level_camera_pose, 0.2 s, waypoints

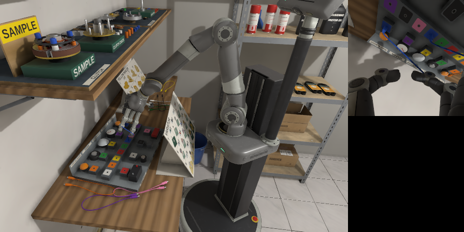R -265 665 986, -63 77 8, 21 26 -94, 22, tips 0 -24 158, 30 128 154, 0 21 160, -30 115 165. Base. Camera 1714, 1 56 83, 100 -2 0
R434666497437577508521526406022t500500500i500500500m500500500r500500500 B500500500

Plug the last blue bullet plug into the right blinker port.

R434668481441581505530528409022i500511485r500523478
